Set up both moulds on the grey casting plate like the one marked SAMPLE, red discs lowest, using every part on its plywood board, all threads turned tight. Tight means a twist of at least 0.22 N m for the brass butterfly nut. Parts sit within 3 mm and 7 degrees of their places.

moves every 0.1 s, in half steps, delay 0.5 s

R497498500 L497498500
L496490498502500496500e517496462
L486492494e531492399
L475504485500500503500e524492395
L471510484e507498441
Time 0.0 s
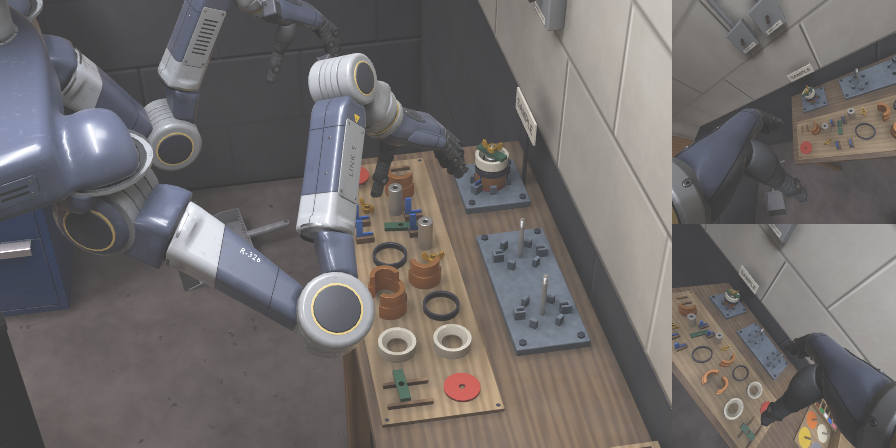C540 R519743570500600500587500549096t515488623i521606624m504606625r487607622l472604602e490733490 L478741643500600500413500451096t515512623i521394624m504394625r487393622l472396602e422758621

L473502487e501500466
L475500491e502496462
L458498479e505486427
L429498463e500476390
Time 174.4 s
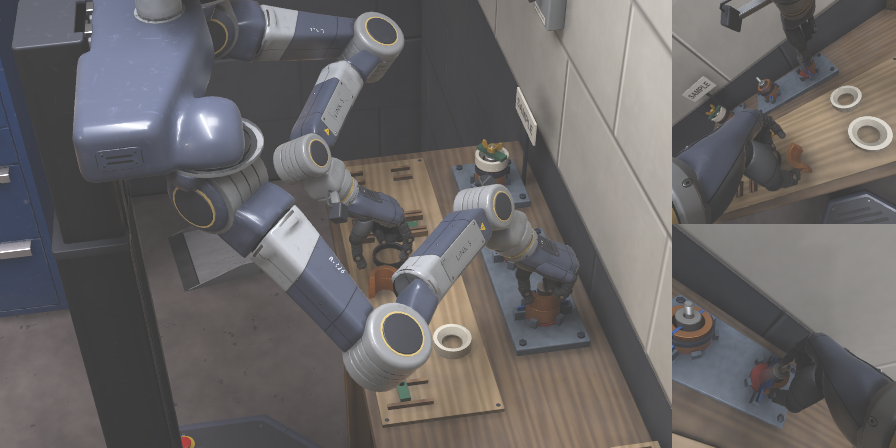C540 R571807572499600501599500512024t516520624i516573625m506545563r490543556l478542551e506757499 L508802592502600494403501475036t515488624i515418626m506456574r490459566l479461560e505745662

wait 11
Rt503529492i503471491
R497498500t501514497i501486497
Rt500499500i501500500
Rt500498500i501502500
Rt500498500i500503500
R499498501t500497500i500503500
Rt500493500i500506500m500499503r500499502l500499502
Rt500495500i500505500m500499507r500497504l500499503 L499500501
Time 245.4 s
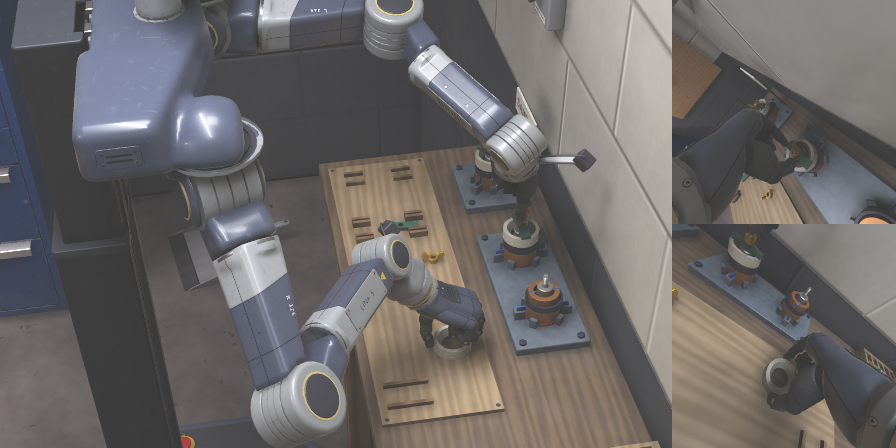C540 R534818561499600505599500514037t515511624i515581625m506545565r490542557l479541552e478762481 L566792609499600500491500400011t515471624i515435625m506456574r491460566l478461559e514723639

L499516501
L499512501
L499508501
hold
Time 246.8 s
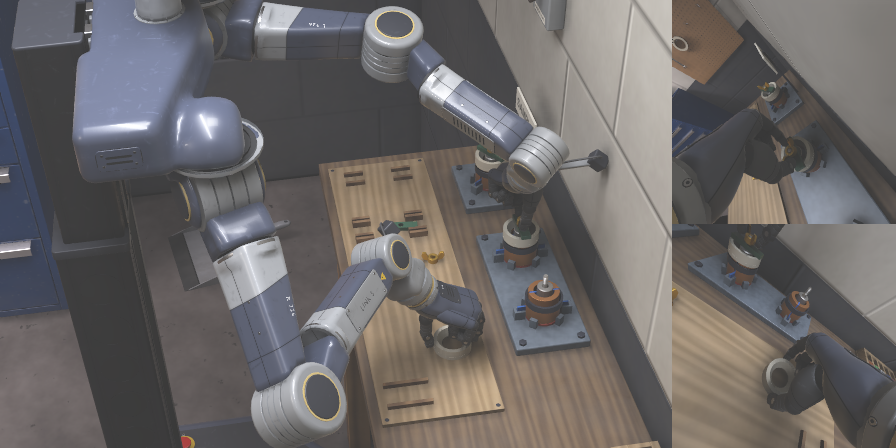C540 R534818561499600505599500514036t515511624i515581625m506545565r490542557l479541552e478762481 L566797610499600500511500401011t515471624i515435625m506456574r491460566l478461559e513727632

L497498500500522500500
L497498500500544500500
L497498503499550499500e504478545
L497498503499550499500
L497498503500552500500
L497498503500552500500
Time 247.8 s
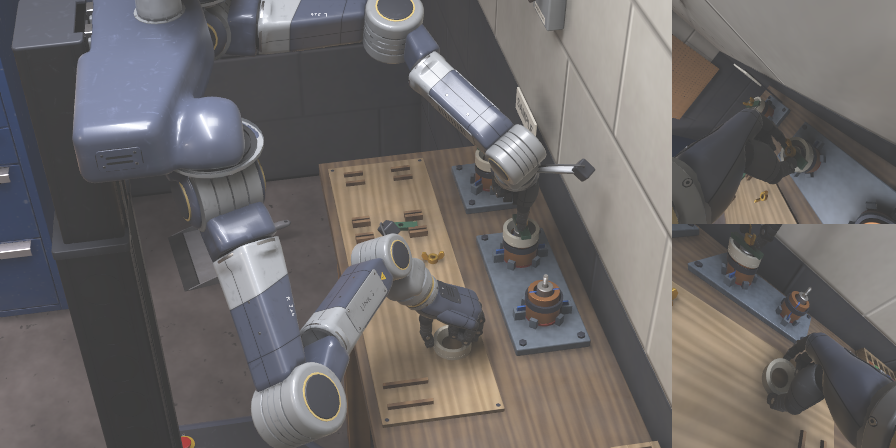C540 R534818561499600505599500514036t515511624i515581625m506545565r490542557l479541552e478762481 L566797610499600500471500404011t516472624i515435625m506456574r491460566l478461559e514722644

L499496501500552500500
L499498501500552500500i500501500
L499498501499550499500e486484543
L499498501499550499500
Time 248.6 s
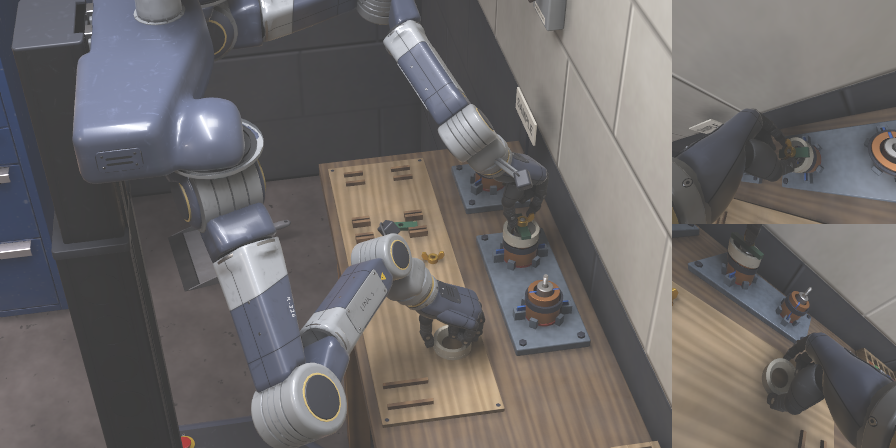C540 R534818561499600505599500514036t515511624i515581625m506545565r490542557l479541552e478763481 L566797610499600501411500453011t515471625i515434625m506456574r491460566l478461559e510715664

L497498500499552499500e484492529
L497498500499552499500
L497498500500552500500
L497498500500550500500t500499499
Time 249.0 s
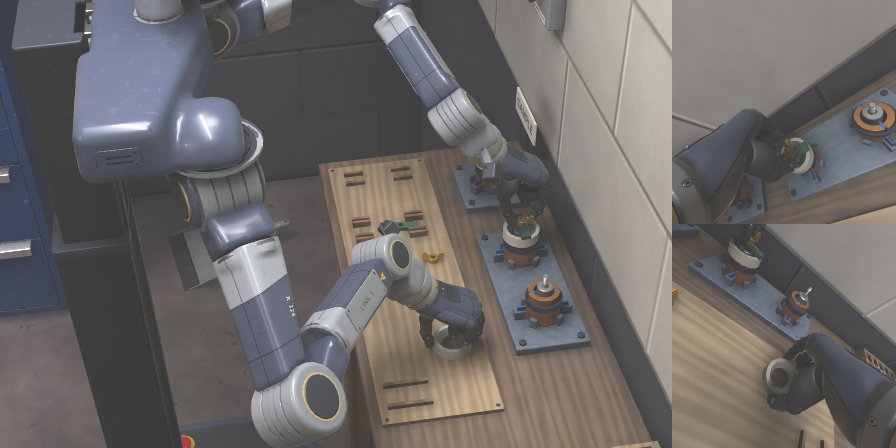C540 R534818561499600505599500514036t515511624i515581625m506545565r490542557l479541552e478762481 L566797610500600501400500491011t515471625i515435626m506456574r491460566l478461559e506713672

L497498500500550500500
L499498501500548500500e493510513
L499498501499532499500
L497498500
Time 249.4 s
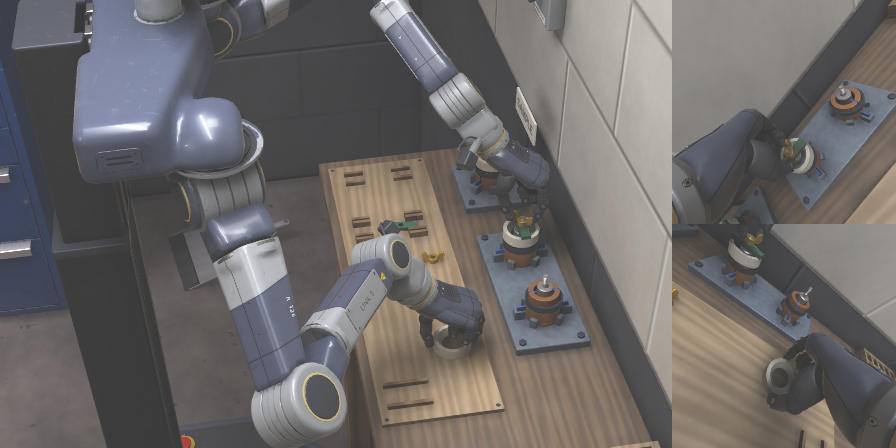C540 R534818561499600505599500514036t515511624i515581625m506545565r490542557l479541552e478763481 L566797610500600501404500530010t514471624i515435626m506456574r491460566l478461559e503711678

Li500501499
Lt499500500
Lt499500501
hold
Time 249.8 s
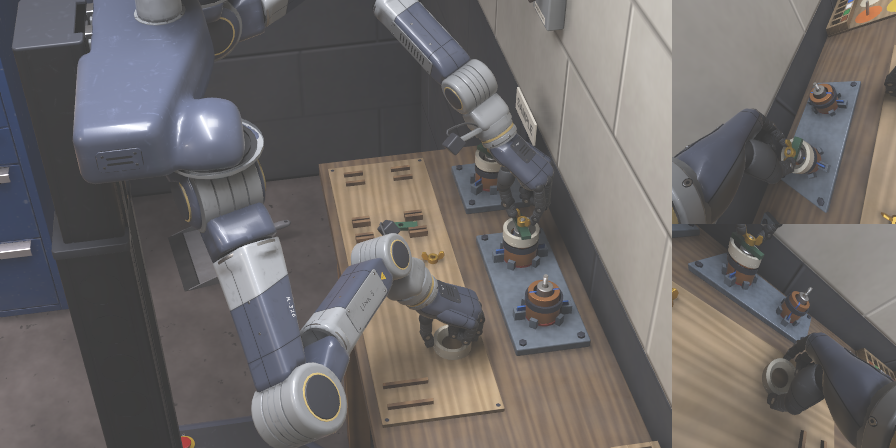C540 R534818561499600505599500514036t515511624i515581625m506545565r490542557l479541552e479763481 L566797610500600501420500561010t515471624i515435626m506456574r491460566l478461559e501712681

hold
L496498498
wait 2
L496500498500480500500e503504497
L496500498500458500500e504516496
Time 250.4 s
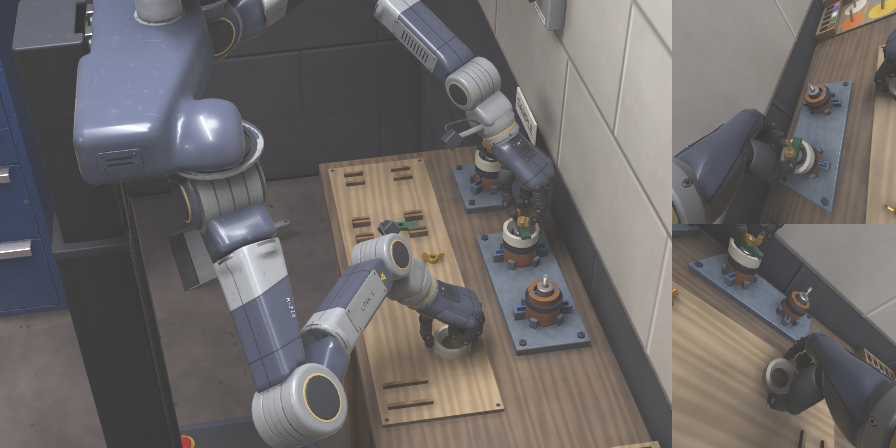C540 R534818561499600505599500514036t515511624i515581625m506545565r490542557l479541552e479763481 L566797610501600501422500562010t515471625i515435625m506456574r491460566l478461559e501712682

L496492498500460500500t500500499
L497480500500480500500
L500474500500482500500
L499480501500464500500
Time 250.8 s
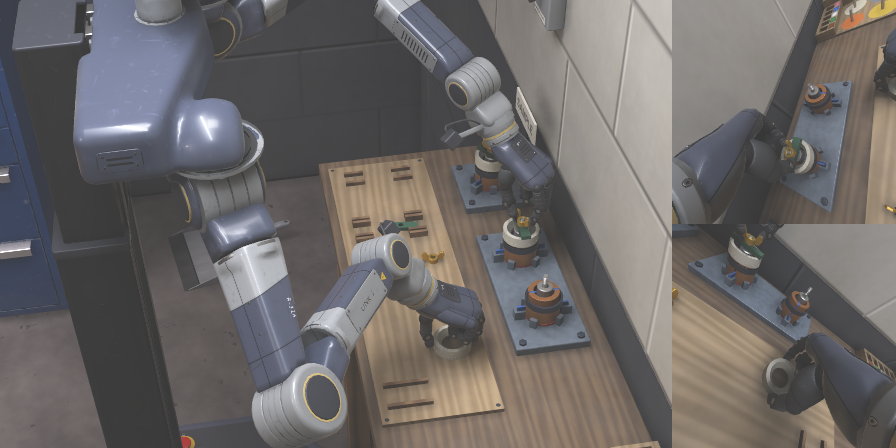C540 R534818561499600505599500514036t515511624i515581625m506545565r490542557l479541552e478763481 L566797610500600501418500558010t514471625i515435625m506456574r491460566l478461559e501712681

L497490500500462500500t501500501i500499501
L497504500500478500500
L497516500500494500500
L497520500
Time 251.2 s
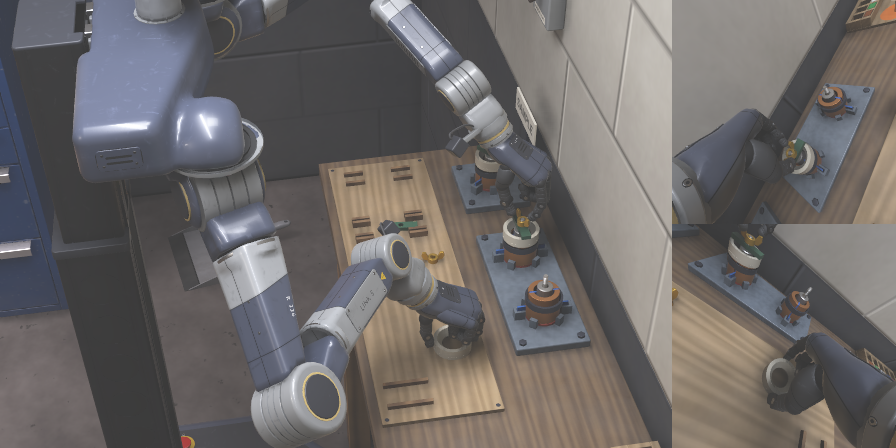C540 R534818561499600505599500514036t515512624i515581625m506545565r490542557l479541552e478763481 L566794610500600501408500538010t514471624i515436625m506456574r491460566l478461559e501713681

L499516501
L499510501
hold
L497500500
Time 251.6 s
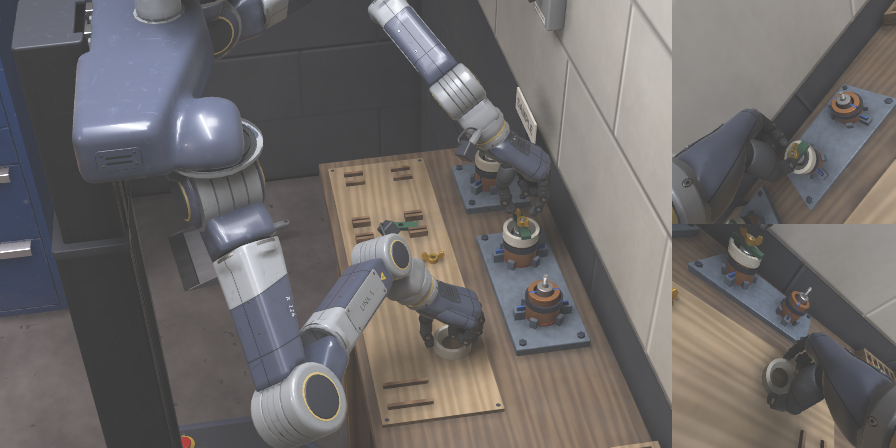C540 R534818561499600505599500514036t515512624i515581625m506545565r490542557l479541552e478763481 L565794609500600501402500521010t515471625i515435626m506456574r491460566l478461559e502714679

hold
hold
L499498501500520500500
L499500501500540500500
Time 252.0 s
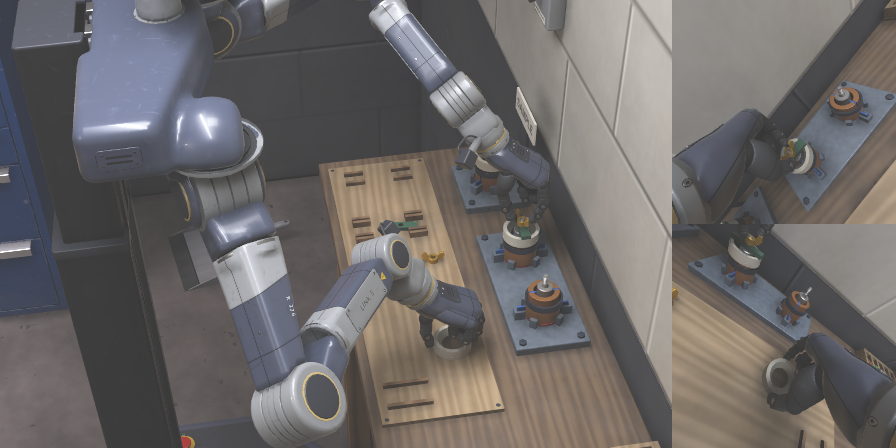C540 R534818561499600505599500514036t515512624i515581625m506545565r490542557l479541552e478763481 L565797610500600501402500522010t515471625i515435626m506456574r491460566l478461559e503716679

Re503500500 L497498503500548500500e491490514
L497498503500548500500
L499498501499546499500
L499498501499546499500
L497498500501548499500i500501499
L496498498501550499500
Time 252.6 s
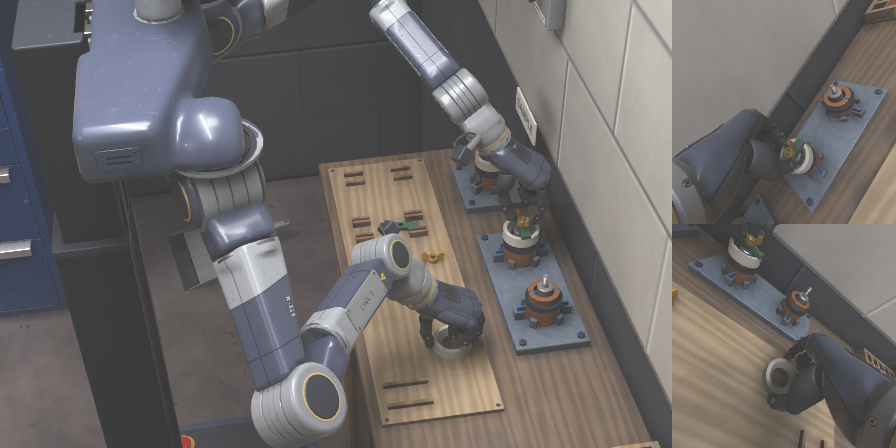C540 R534818561499600505599500514036t515511624i515581625m506545565r490542557l479541552e478763481 L565797609500600501408499540010t515471625i515435626m506456574r491460566l478461559e501715681

L496498498499550499500e496552498
L496500501499548499500
L497500500500548500500
L497500500500548500500
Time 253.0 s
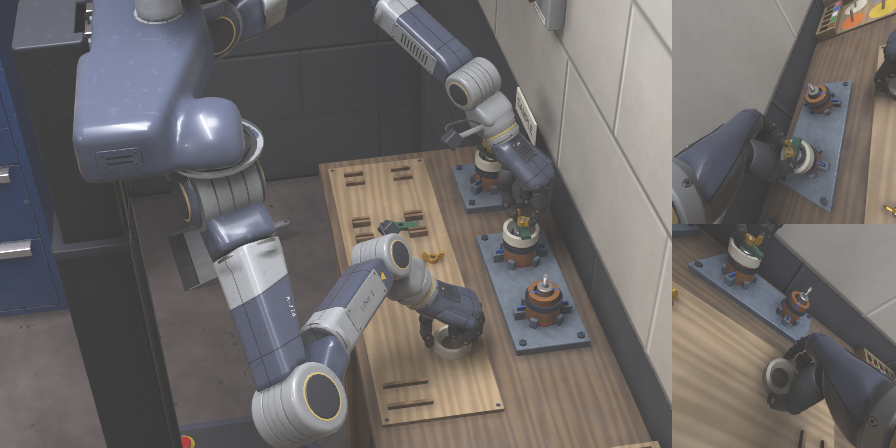C540 R534818561499600505599500514036t515511624i515581625m506545565r490542557l479541552e479763481 L566797610500600501427500569011t516471625i515434626m506456574r491460566l478461559e499720684

L496498498500548500500
L496498501501548499500t499500499e521510464
L496500501501548499500i500502500
L497500500500544500500
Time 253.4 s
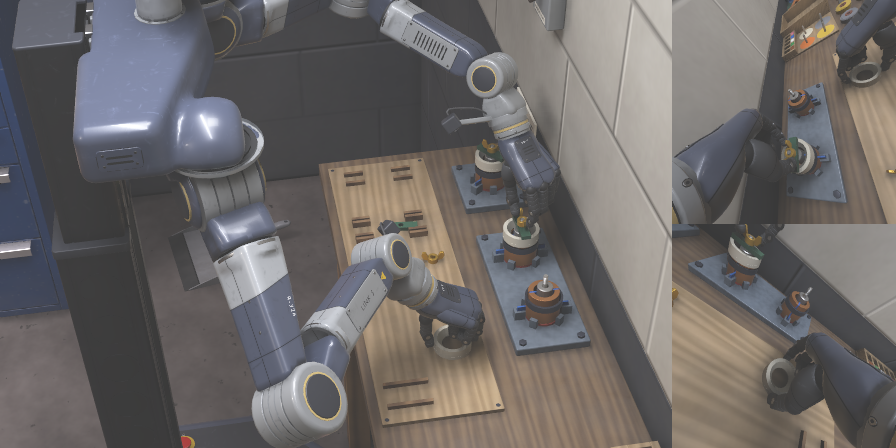C540 R534818561499600505599500514036t515512624i515581625m506545565r490542557l479541552e479763481 L566797610501600500457500590011t516471625i515434625m506456574r491460566l478461559e499730682

L497500500500528500500
hold
L496498501
hold
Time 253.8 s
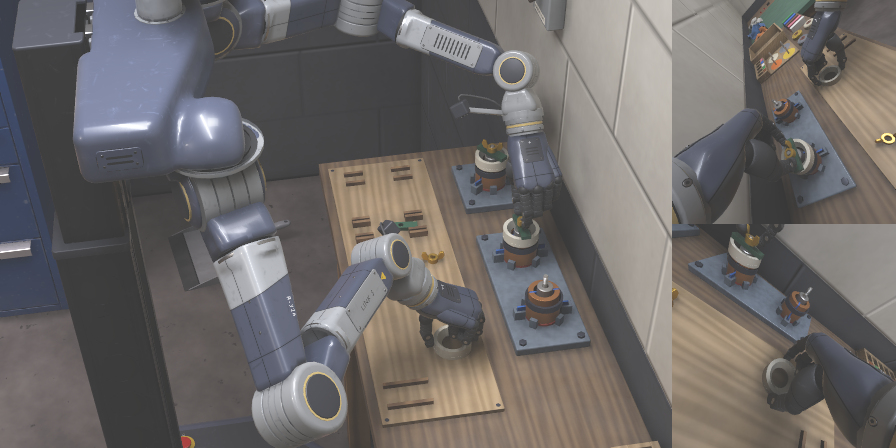C540 R534818561499600505599500514036t515511624i515581625m506545565r490542557l479541552e479762481 L566797610501600500491500600010t515471624i515435625m506456574r491460566l478461559e503734675

hold
L499498501500474500500e492492521
L499496501500452500500
L497486503500462500500i500499500
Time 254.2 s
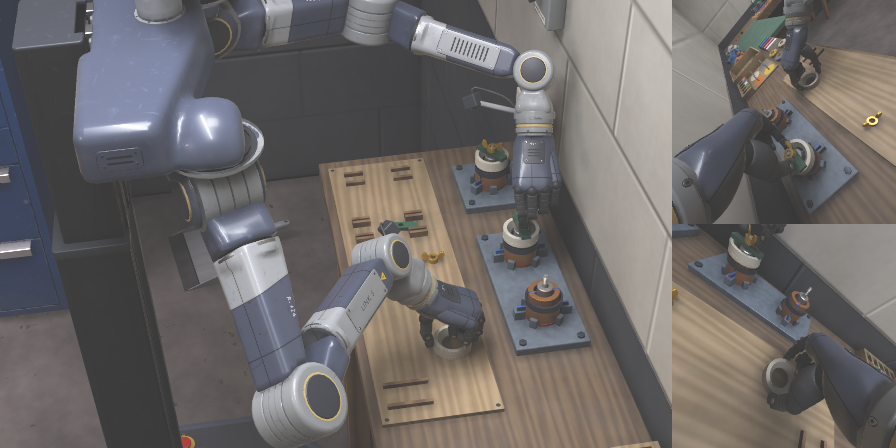C540 R534818561499600505599500514036t515512624i515581625m506545565r490542557l479541552e479762481 L566797609501600499508501600011t515472624i515436625m506456574r491460566l478461559e504734672

L497476503500482500500
L499478501500478500500
L499486499500464500500
L497492500500452500500e487470527
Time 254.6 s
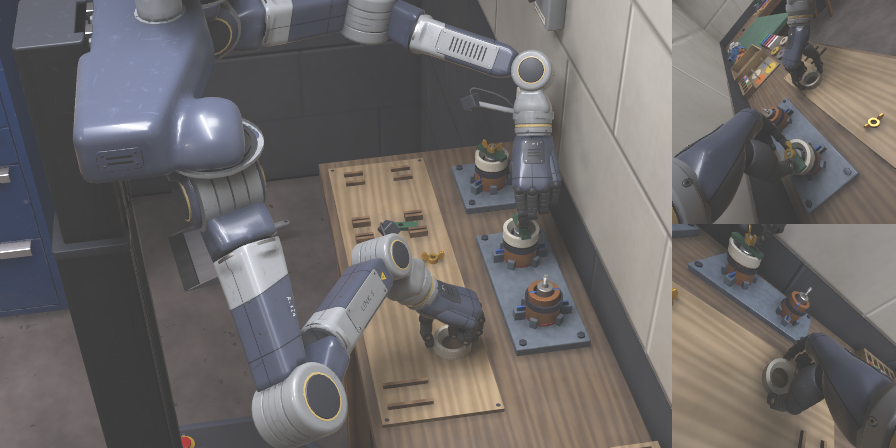C540 R534818561499600505599500514036t515511624i515581625m506545565r490542557l479541552e479763481 L566797609501600500495500600010t515471624i515436625m506456574r491460566l478461559e502733677

L497494500499446499500e491458522
L497498500499444499500
L499498499500444500500
L499498499500444500500
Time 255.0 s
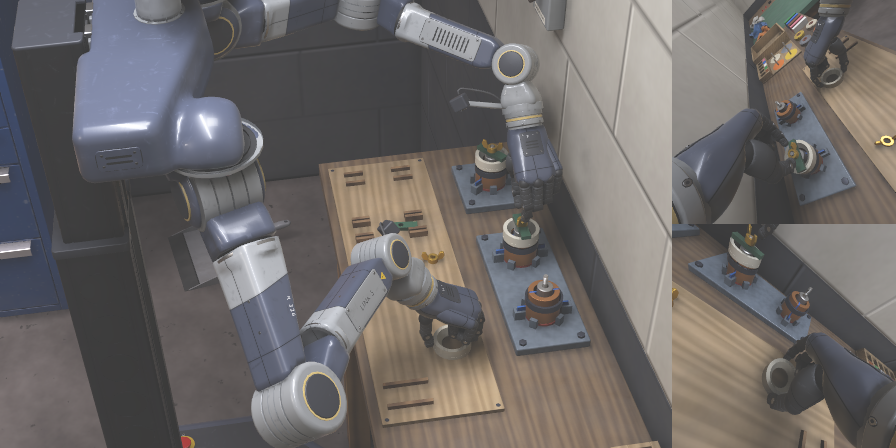C540 R534818561499600505599500514036t515511624i515581625m506545565r490542557l479541552e479763481 L565793610500600500474500597010t515471624i515435625m506456574r491460566l478461559e500730681

L496498498499446501500
L496498498499444501500e510468482
L496498498500444500500
L499498499499442499500
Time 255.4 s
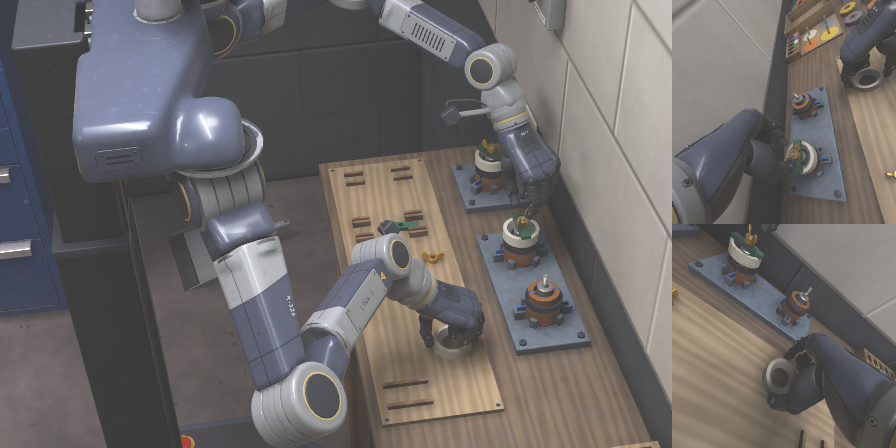C540 R534818561499600505599500514036t515511624i515581625m506545565r490542557l479541552e479763481 L565793610501600501438500579010t515471624i515435625m506456574r491460566l478461559e499719685

L500498500500442500500
L500500500500442500500
L497500500500444500500e521506464
L497498500500444500500
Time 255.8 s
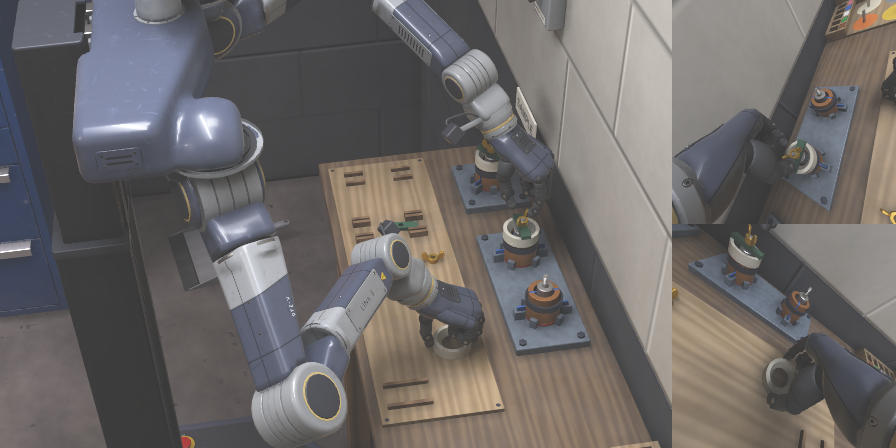C540 R534818561499600505599500514036t516511624i515581625m506545565r490542557l479541552e479762481 L565792610500600501412500547010t515471624i515435625m506456574r491460566l478461559e501710681

L499498501500442500500
L497498500500444500500e523510451
L497500500500444500500
L497500500500444500500
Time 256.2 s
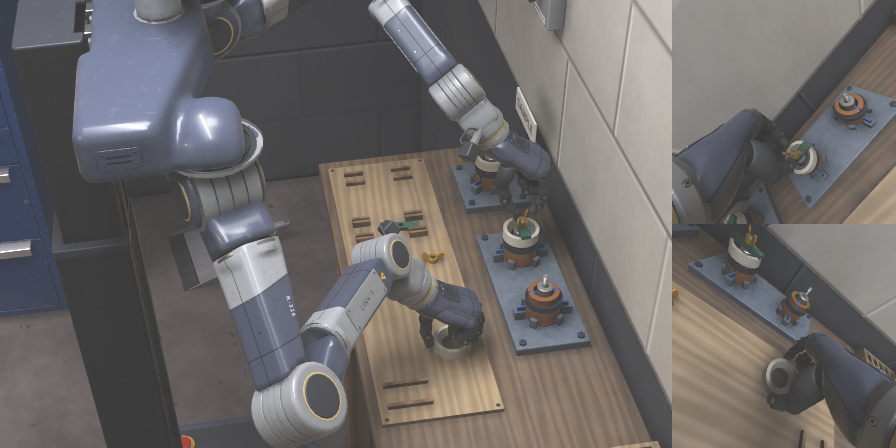C540 R534818561499600505599500514036t515511624i515581625m506545565r490542557l479541552e479763481 L565792610500600501400500506010t515471624i515435625m506456574r491460566l478461559e505712675

L497500500500444500500e517512448
L499498501501444501500
L499498501501444501500
L497500500500444500500
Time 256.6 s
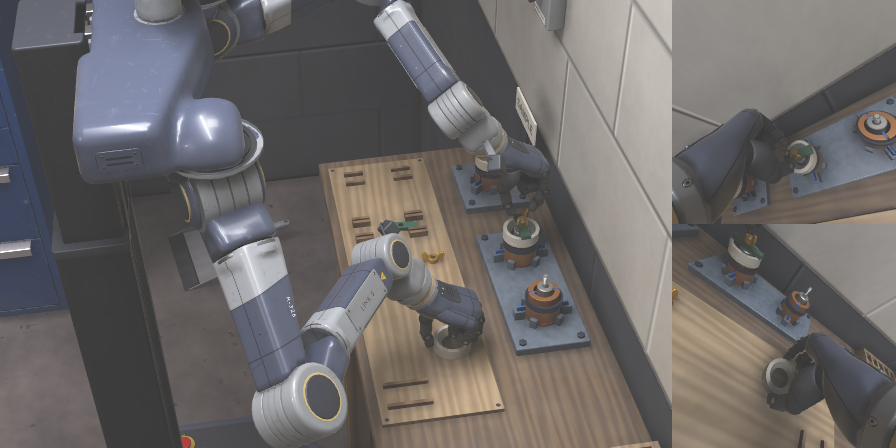C540 R534818561499600505599500514036t515511624i515581625m506545565r490542557l479541552e479763481 L565792610500600501407500464010t515471624i515435625m506456574r491460566l478461559e509714665

L497500500500444500500e507506449
L496500501500444500500
L499496501500446500500
L499500501499446501500e504518446
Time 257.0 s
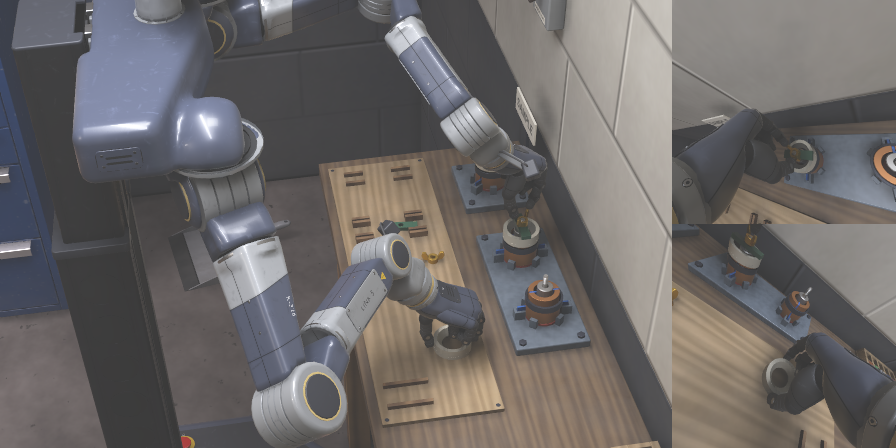C540 R534818561499600505599500514036t516511624i515581625m506545565r490542557l479541552e479762481 L566792610500600501430500429010t515471624i515435625m506456574r491460566l478461559e512717655

L499500501500444500500
L497500503500450500500
L497500503500460500500
L497504503500478500500
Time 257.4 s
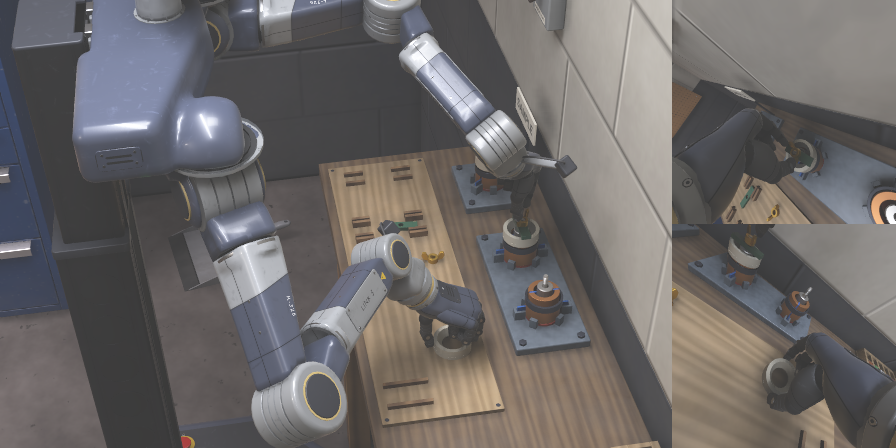C540 R534818561499600505599500514036t516511624i515581625m506545565r490542557l479541552e479762481 L565792609500600500466500406010t515471624i515435625m506456574r491460566l478461559e514720644

L497512503500492500500
L497516503
Rt499508499 L499516501
L499512501
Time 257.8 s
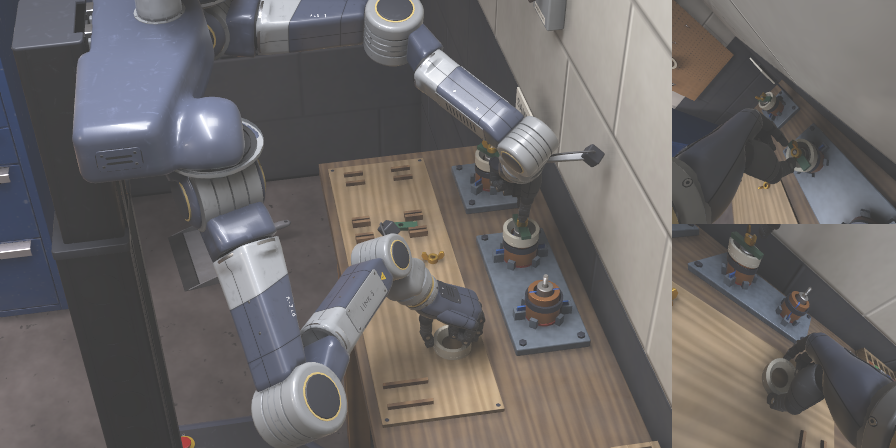C540 R534818561499600505599500514036t516511624i515581625m506545565r490542557l479541552e479762481 L566792609499600500504500400010t515471624i515435625m506456574r491460566l478461559e513723634

L499508501
hold
L496500501
hold
